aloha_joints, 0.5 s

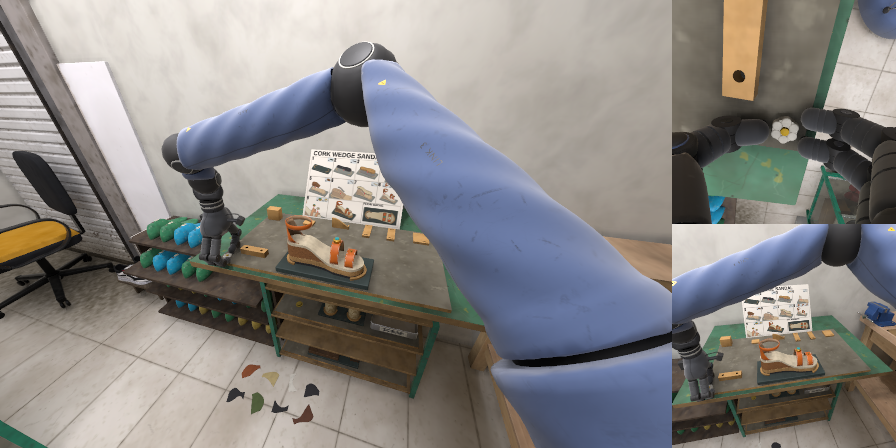R joints 118 -7 -117 79 -65 33 15, 777 238 14, 0 0 -100, -94 33 0, 27, tips 0 -25 159, 15 25 160, -15 24 160. Torso joints 513. Base. Head -9 30. Camera 145 -16 474, 85 -14 -50, -16 -99 0
[2.067, -0.115, -2.040, 1.380, -1.135, 0.573, 0.270, 0.18, 0.000, -0.025, 0.159, 0.015, 0.025, 0.160, -0.015, 0.024, 0.160, 0.513, 0.000, 0.000, 0.000, -0.164, 0.519]

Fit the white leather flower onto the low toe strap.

[2.065, -0.115, -2.041, 1.381, -1.134, 0.569, 0.271, 0.09, 0.000, -0.020, 0.159, 0.015, 0.017, 0.160, -0.015, 0.015, 0.160, 0.513, 0.000, 0.000, 0.000, -0.162, 0.521]
